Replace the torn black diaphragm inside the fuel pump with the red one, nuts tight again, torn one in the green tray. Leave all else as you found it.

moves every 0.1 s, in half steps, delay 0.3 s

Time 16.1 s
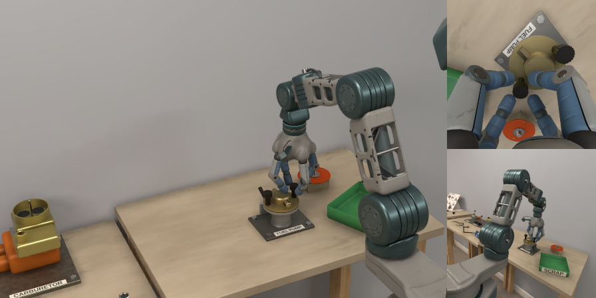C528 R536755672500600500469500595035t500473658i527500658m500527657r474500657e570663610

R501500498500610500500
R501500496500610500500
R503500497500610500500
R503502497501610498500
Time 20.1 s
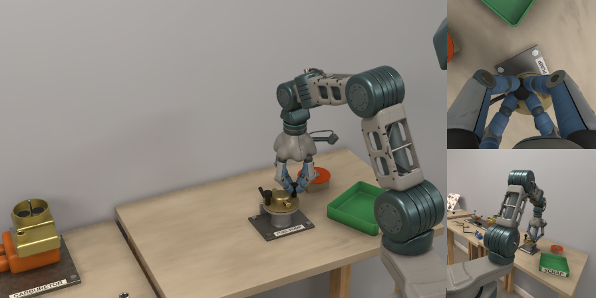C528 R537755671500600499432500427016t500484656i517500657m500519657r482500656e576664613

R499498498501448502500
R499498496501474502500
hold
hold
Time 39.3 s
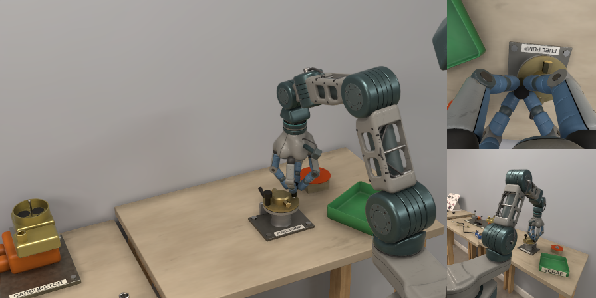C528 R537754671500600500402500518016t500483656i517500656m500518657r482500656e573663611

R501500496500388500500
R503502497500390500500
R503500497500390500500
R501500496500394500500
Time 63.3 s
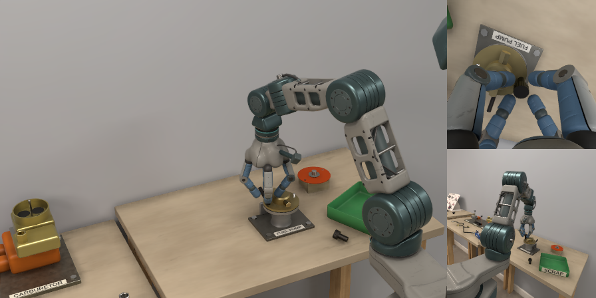C528 R519754664500600500401500511034t500474657i527500657m500527657r474500657e565664610

R501500496500610500500
R501500498500610500500
R501500498500610500500
R503500497500610500500
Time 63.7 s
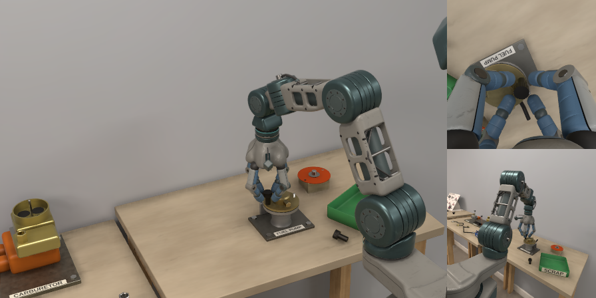C528 R519755663500600500439500579034t500474657i527500657m500526657r473500657e563664608

R503500497500612500500
R503500497500612500500
R501500496500610500500
R501500496500610500500
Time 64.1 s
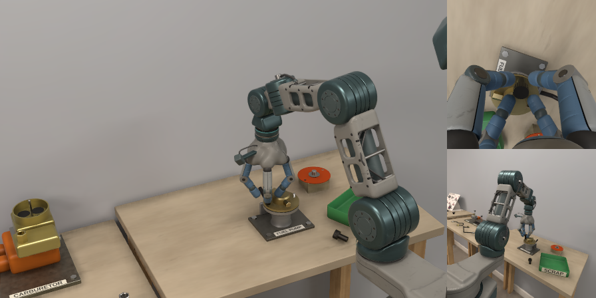C528 R519755664500600500515500599034t500474657i527500657m500526657r473500657e560664606

R501500496500610500500
R503502497500610500500
R503502497501610498500
R501500498501608498500t500504500i495500500m500496500r504500500
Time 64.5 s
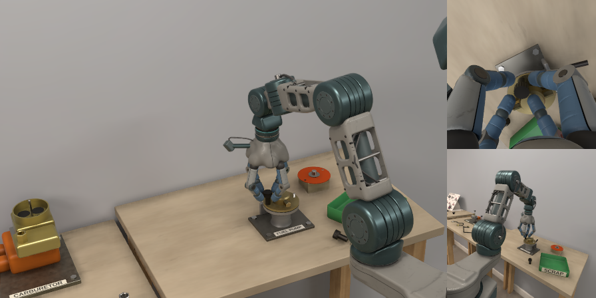C528 R519754663500600500582500558034t500474657i527500657m500526657r473500657e558664604

R501500498500594500500
R503502497502574501500t500504500i495500500m500496500r504500500
R503500497502550501500t500504500i495500500m500496500r504500500
R501500496500528500500t500504500i495500500m500496500r504500500
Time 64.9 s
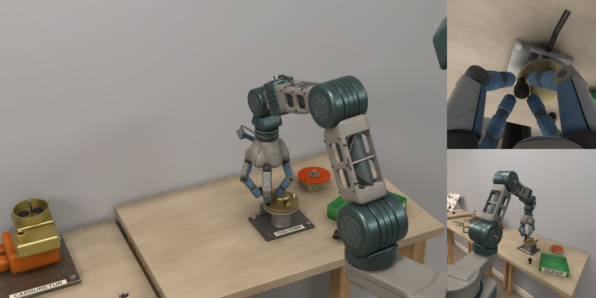C528 R519754664500600499599500484030t500476657i525500657m500525657r475500657e555664603

R501500498500504500500t500504500i495500500m500496500r504500500
R503502497500484500500t500499500i500500499m500496500r504500500
R503502497500458500500t500505498i491500496m500492497r508500497
R501502496500434500500t500517490i473500484m500475485r525500485
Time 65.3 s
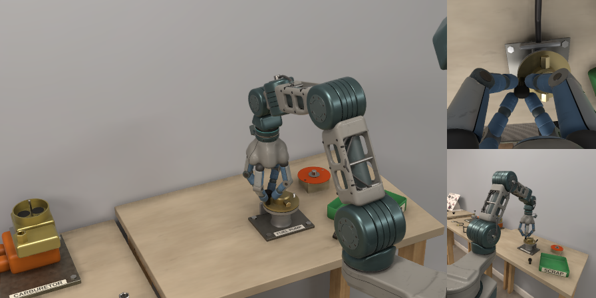C528 R519754664500600500589500454022t500480657i520500658m500521657r480500657e554664602

R501502498500412500500t500528482i458500470m500461471r539500471
R501500496500396500500t500530479i456500464m500458465r542500465
R503500497500390500500t500529481e507508527
R503498497500388500500r541500466
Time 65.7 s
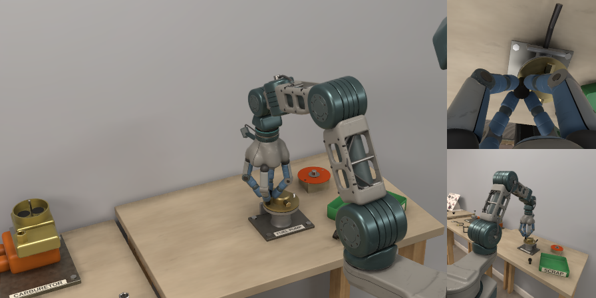C528 R519755663500600500599500487018t500482656i518500657m500518657r482500657e555664602

R502498499499388502500i457500465
R502498499499388502500
R501498496500388500500
R501498496500388500500
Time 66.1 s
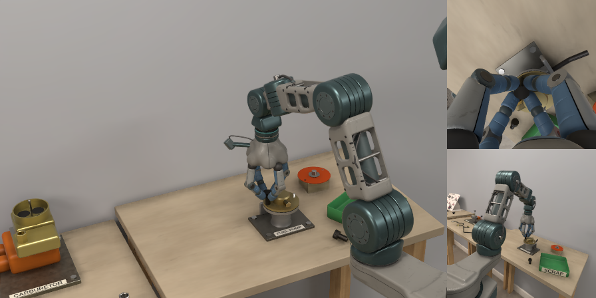C528 R519755663501600500578500562016t500483656i518500657m500518656r483500656e557664604

R501498498500388500500
R501498498500388500500
R501498498500388500500
R501498496500388500500
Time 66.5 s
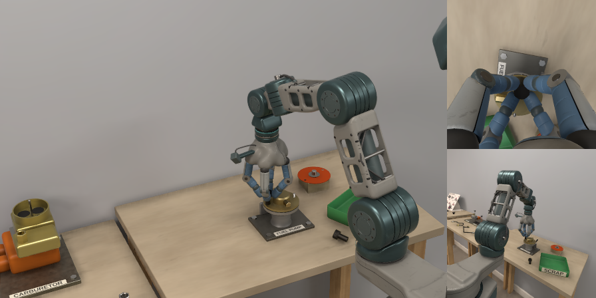C528 R519755663500600500509500600016t500483656i518500657m500518656r483500656e560664606

R501498496500388500500
R501498496500390500500
R501498496500390500500
R501498496500388500500
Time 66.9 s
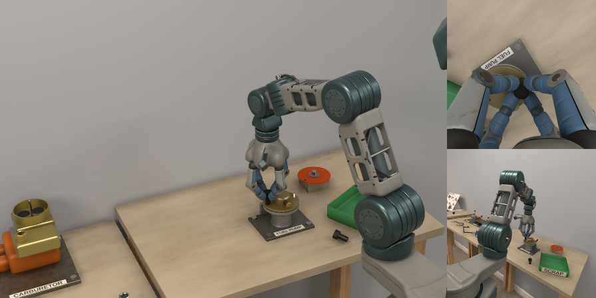C528 R519755663500600500434500575016t500483656i518500657m500518656r483500656e562664607

R501498496500388500500
R501498496500388500500
R501498496500388500500
R501498496500388500500
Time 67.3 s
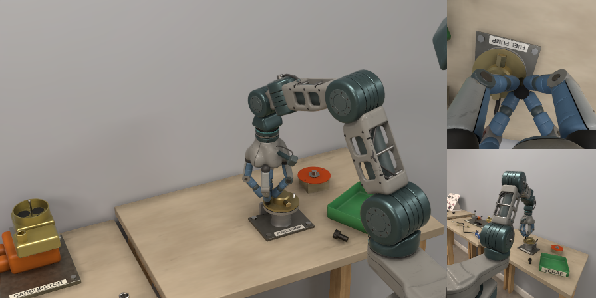C528 R519755664500600500400500505016t500483656i518500657m500518656r483500656e565664609

R501498496500388500500
R501498496502388501500
R501498496502388501500
R501498496500394500500
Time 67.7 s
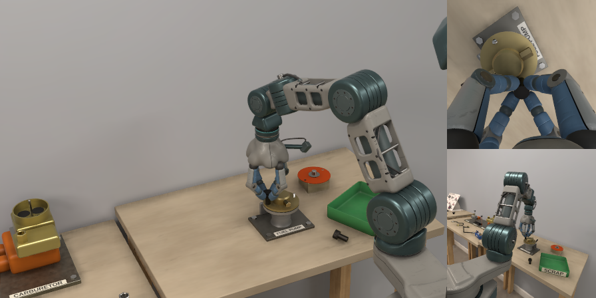C528 R519755664500600499428500431016t500483656i518500657m500518656r483500656e567665611

R501498496500418500500
R503498497500446500500
R503498497502474501500
hold
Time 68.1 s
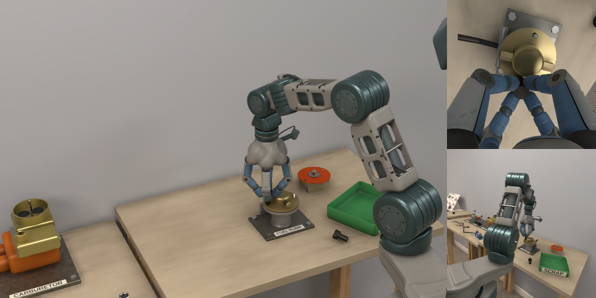C528 R519755664500600500496500400016t500483656i518500657m500518656r483500656e568666612

Rt500524486i462499472m501464473r536499473
Rt500520489i467499478m501469479r531499479
Ri467499478m501469479r531499479
Rt500520489i467499478m501469479r531499479
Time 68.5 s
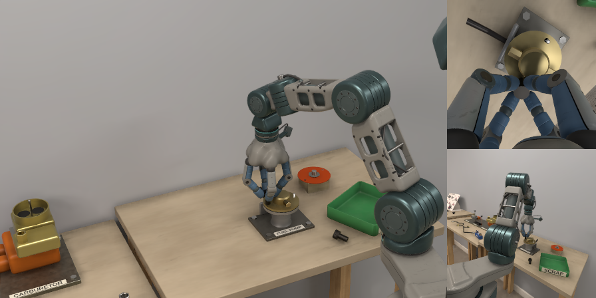C528 R519755664500600500513500401017t500482656i518500657m500518656r482500656e569666612

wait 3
R503498497500504500500t500510495i482500491m501483491r517500491
R503498497500510500500t500500499i501500500m500499500r501500500
R503498497500524500500t500498500i502500500m500502500r498500500
R503498497500544500500t500496500i504500500m500504500r496500500
R503500497500572500500t500494500i506500499m500506499r494500499
R501500496500596500500t500494501i506500500m500506500r494500500
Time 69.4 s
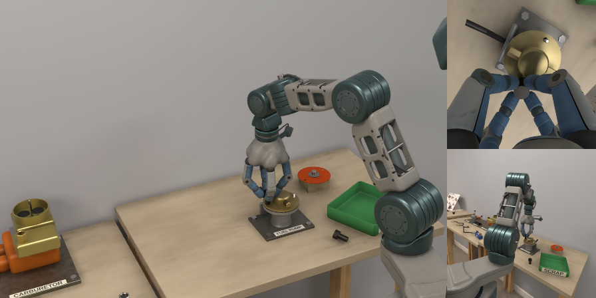C528 R519754664500600500510500401019t500481656i519500657m500519657r481500657e569666612

R501502496500608500500
R501502496500610500500
R501500496500610500500
R501500498500612500500e480510511
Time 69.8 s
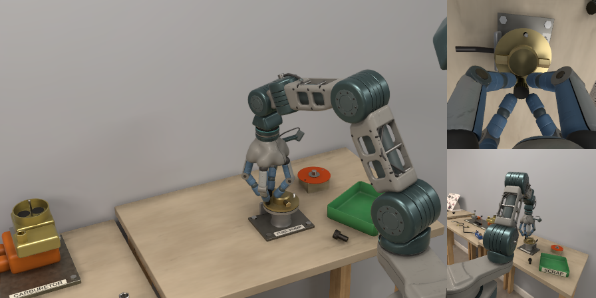C528 R519754664500600500463500407031t500475657i524500657m500524657r476500657e568665611

R501500498500612500500
R502500499500610500500
R501500496500610500500
R501502496501610498500
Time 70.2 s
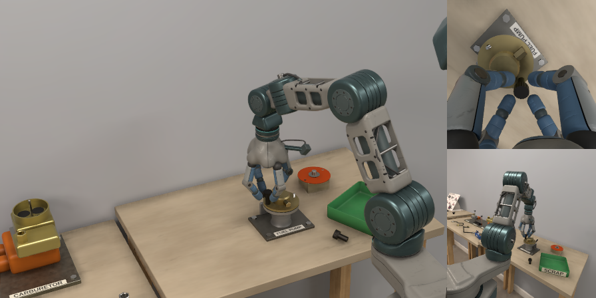C528 R519754663500600500407500462034t500474657i526500657m500527657r473500657e566665610

R503502497501612498500
R503500497500612500500
R501500496502610501500
R501500496500610500500
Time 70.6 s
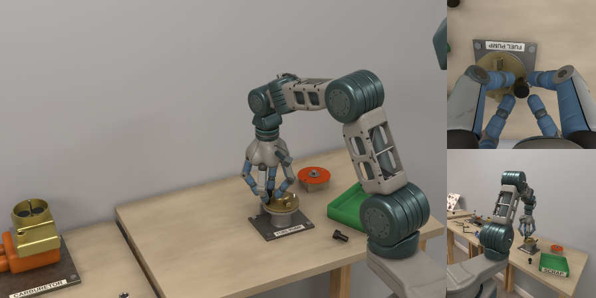C528 R519754664500600500408500540034t500474657i526500657m500527657r473500657e564664609

R501500496500610500500
R502500499500610500500
R503500497500610500500
R501502496500612500500
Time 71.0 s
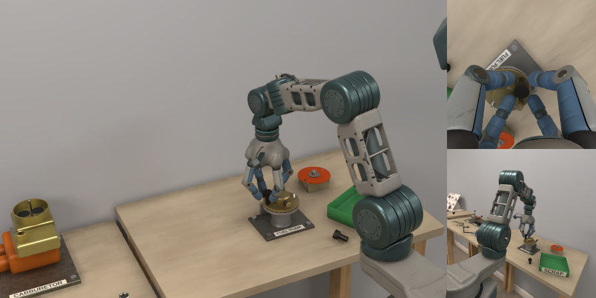C528 R519754663500600500465500594034t500474657i526500657m500527657r473500657e561664607

R501502496500612500500
R501500498502610501500
R502500499502610501500
R503500497500610500500
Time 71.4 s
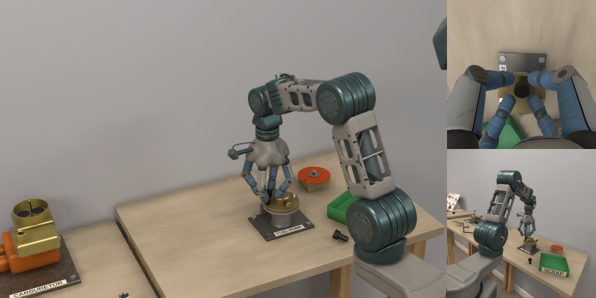C528 R519754663500600499544501590034t500474657i526500657m500527657r473500657e559664605

R501500496500610500500
R501500496501608498500t500505500i495500500m500496500r504500500
R501500496501594498500
R501502496500574500500t500505500m500496500r504500500
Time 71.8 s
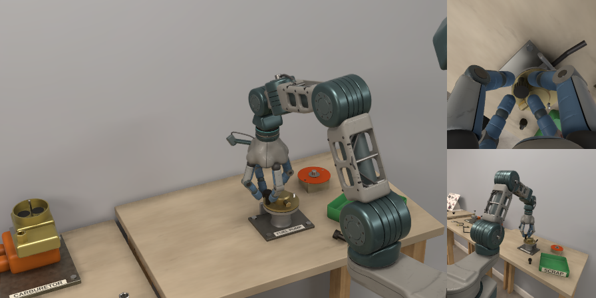C528 R519754664500600500595500531034t500474657i526500657m500527657r473500657e556664603

R502502499500550500500t500505500i495500500m500496500r504500500
R502500499500528500500t500505500i495500500m500496500r504500500
R503500497500504500500t500503500i495500500m500496500r504500500
R503500497502484501500t500499500i501500500m500496500r504500500
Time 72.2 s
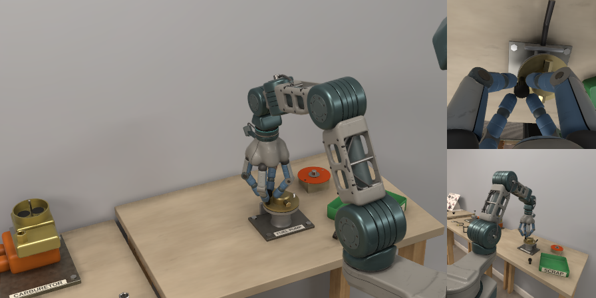C528 R519754663500600500594500465026t500478657i522500657m500523657r477500657e554664602

R503500497502458501500t500507497i491500496m500492497r508500497
R501500496500434500500t500520489i472500483m500475485r525500485e501508525
R502500499500412500500t500529481i459500470m500462472r537500472
R503500497500396500500t500532478i455500463m500457465r542500465
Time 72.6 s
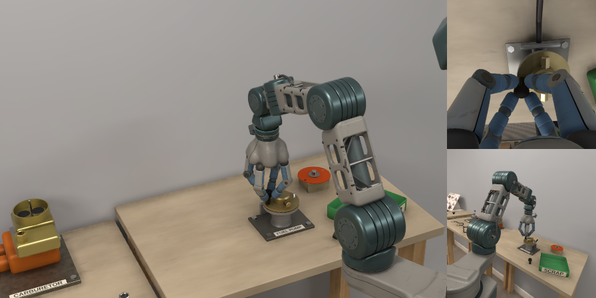C528 R519754664500600500591500458021t500480658i520500658m500520658r480500658e554664602

R503498497500390500500t500531479i456500464
R503498497500388500500r541500466
R503496497499388502500
R503496497499388502500
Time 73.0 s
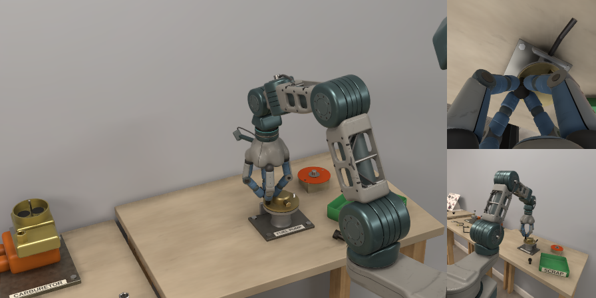C528 R519754663500600500599500516017t500483657i518500657m500518657r482500656e556664603

R502496499500388500500
R502496499500388500500
R502496499500390500500
R502496499500390500500
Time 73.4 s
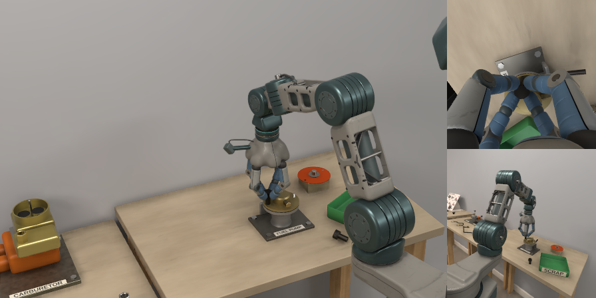C528 R519754663500600500556500583016t500483657i518500657m500518657r483500656e559664605

R502496499500388500500
R501496498500388500500
R501496498500388500500
R501496498500388500500
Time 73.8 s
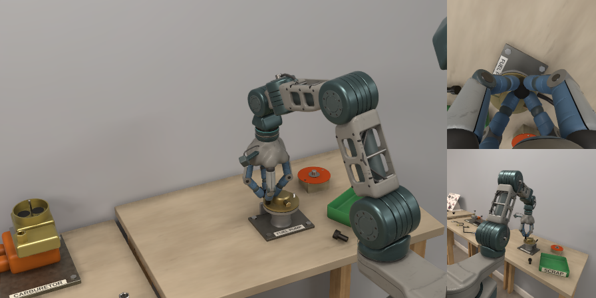C528 R519754663500600500479500598016t500483657i518500657m500518657r483500656e561664606

R501494496500388500500
R501494496500388500500
R501494496500388500500
R501494496502388501500
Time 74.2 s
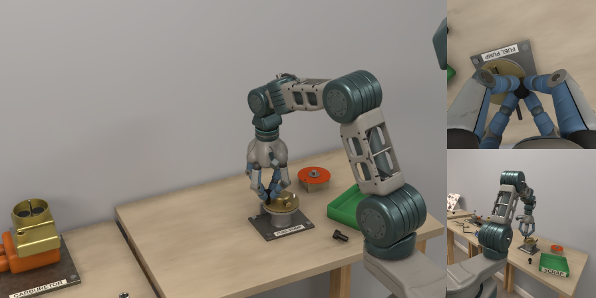C528 R519754663500600500415500552016t500483657i518500657m500518657r482500656e564664608

R501494496502388501500
R501494496500388500500
R501494496500388500500
R503494497499390502500
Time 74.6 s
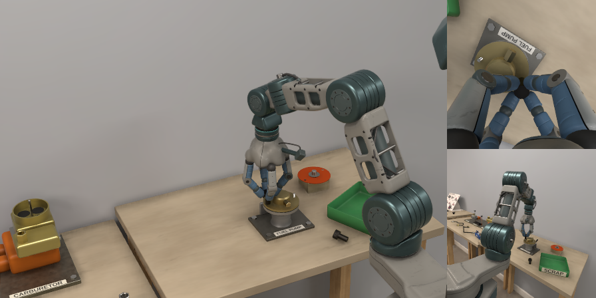C528 R519754664500600500403500474016t500483657i518500657m500518657r482500656e566665610

R503494497499390502500
R501494496502394501500
R501492496502416501500
R503492497502446501500
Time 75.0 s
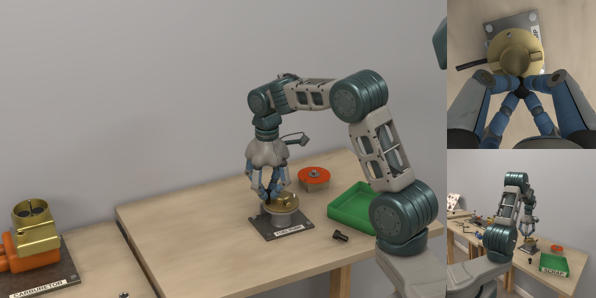C528 R519754664500600500451500413016t500483657i518500657m500518657r482500656e568665611

R503492497500474500500
hold
Rt500530480i456499464m501458465r541499466
hold
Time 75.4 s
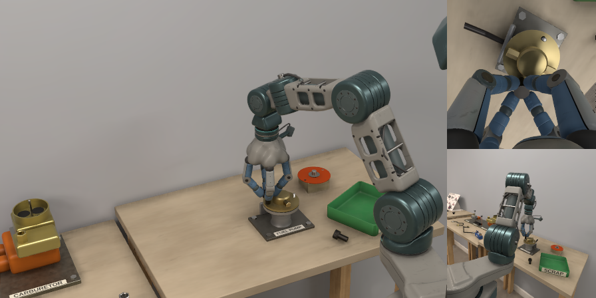C528 R519754664500600500510500400016t500483657i518500657m500518657r482500656e569666612

hold
R503494497502504501500t500516491i475499485m501476485r523499486
R503494497502510501500t500501500i501500500m500500501r501500500
R501494496500526500500t500498500i502500500m500502500r498500500
R501494496500544500500t500496500i504500500m500504500r496500500
